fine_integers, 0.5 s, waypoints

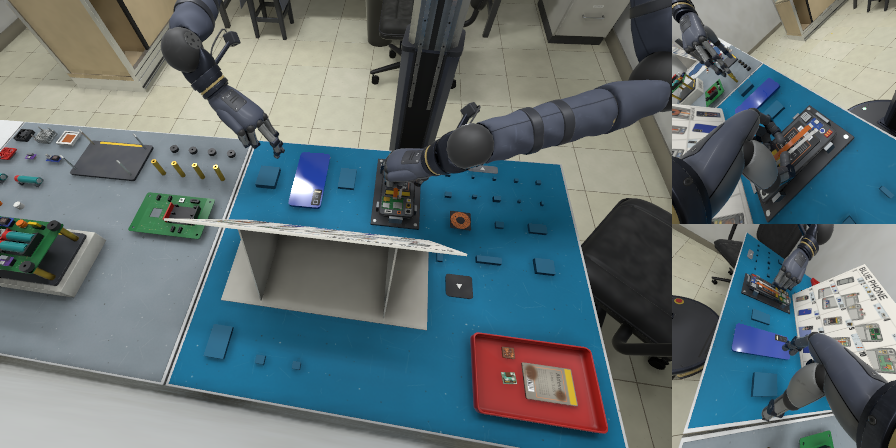R 353 -332 113, 0 1 -100, 29 96 1, 94, tips 15 -8 124, 24 101 126, 6 102 125, -10 40 66, -21 39 60. L 336 1 45, -11 2 -99, 16 99 0, 5, tips 18 -32 106, 18 -61 107, 7 -44 75, -10 -40 66, -22 -39 60. Base. Camera 803 6 649, -46 -18 -87, -27 96 -5
35271,-33163,11289,-4684,-31061,-108,9447,1460,-812,12422,2379,10099,12557,606,10169,12546,-982,4048,6605,-2150,3869,5967,33557,59,4507,-2372,-30178,-186,502,1767,-3245,10598,1807,-6119,10749,656,-4375,7453,-985,-4023,6625,-2155,-3889,5979,0,0,0

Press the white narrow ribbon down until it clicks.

35287,-33150,11250,-4684,-31061,-112,9458,1463,-866,12396,2378,10113,12575,616,10268,12494,-984,4054,6616,-2129,3866,5968,33572,-8,4029,-3178,-30006,-189,537,1719,-3185,10579,1818,-6095,10760,651,-4380,7410,-1012,-4031,6678,-2060,-3863,5907,0,1,1
